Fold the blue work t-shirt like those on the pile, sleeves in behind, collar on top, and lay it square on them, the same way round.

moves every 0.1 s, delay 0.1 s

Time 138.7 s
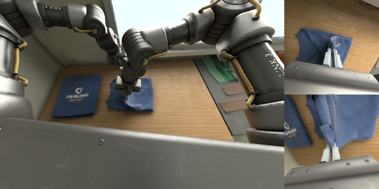C560 R478610316473596504596527503006e554524325 L475610363525596510597475499006e404524333 E506560

R515500503500504500500 L523500503500505500500e522495506 B500500519
R514500502500504500500 L522499502500504500500e521496505 B500500518
R514500502500504500500 L521499502500504500500e518500505 B500500515
R512499502500504500500 L518500502500503500500e518502505 B500500512
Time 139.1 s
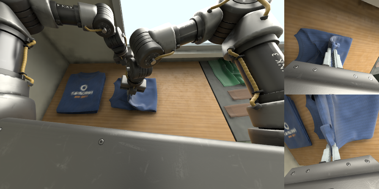C560 R483610317473596506596527497006e559524325 L483610364525596509597475493006e412523335 E506560

R511499502500503500500 L516500502500503500500 B500500508
R509500501500503500500 L513500501500503500500 B500500506
R507500500 L511500500
R506500500500502500500 L508500500500502500500
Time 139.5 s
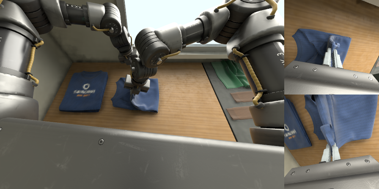C560 R487611318473596507596527493006e562524326 L489610365525596507596475489006e418523337 E506560

R505500500 L507500500
L505499500
R501500500
hold
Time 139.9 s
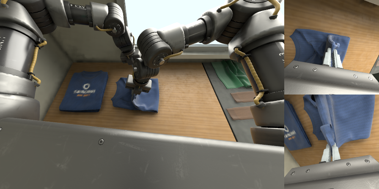C560 R489611318473596507596527492006e563524326 L492610365525596507596476488006e420524337 E506560

hold
hold
hold
R497502500 L497502500
R492505501 L492505501
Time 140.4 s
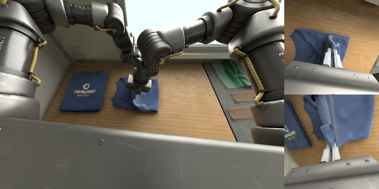C560 R489611318473596507596527492006e564524326 L492610365526596507596475488006e420524337 E506560

R485509502 L485509502
R480512502500501500500 L480513502
R476515502 L476516503
R475518503 L475518503
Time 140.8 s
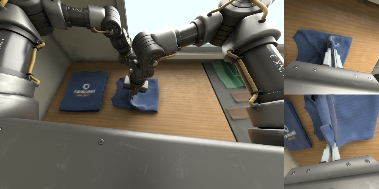C560 R484614318473596507596527492006e558527326 L487613366525596507596476488006e416526337 E506560

R474524503 L474523503
R474528503 L474529502500501500500
R474532502 L474533502
R476533502 L476533503
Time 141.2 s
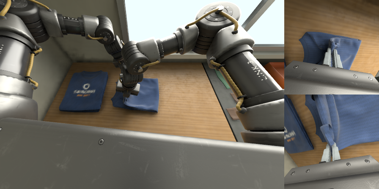C560 R474622320474596507596527491006e549534326 L477622367525596507596476488006e409531336 E506560

R480531502 L480530502
R484526502 L484527502
R488523501 L488524501e495512499
R489522501 L489522501
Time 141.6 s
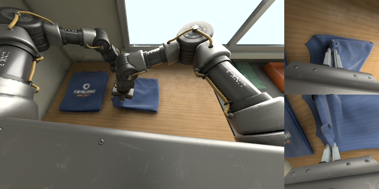C560 R466634320474596507596527491006e540544325 L469634367526596507596475487006e404539335 E506560

R490520501 L490519501
R491517501 L491517501
R494512500 L493513500
R496508500e495504498 L496509500
